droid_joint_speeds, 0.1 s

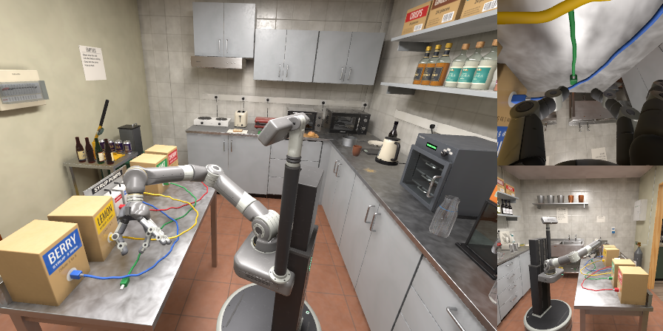R joints 19 69 103 87 -67 94 -162, 454 415 93, -37 50 -78, -87 -48 10, 39, tips 0 -32 176, 30 123 158, 0 30 179, -30 124 157. Torso joints 536. Base. Camera -214 890 736, 37 -85 -37, -91 -41 4

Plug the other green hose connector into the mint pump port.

[0.00, 0.03, -0.04, 0.00, -0.01, -0.03, -0.03, 0.74, 0.000, 0.000, 0.000, 0.000, 0.000, 0.000, 0.000, 0.000, 0.000, 0.000, 0.000, 0.000, 0.000, 0.000, 0.000, 0.00]
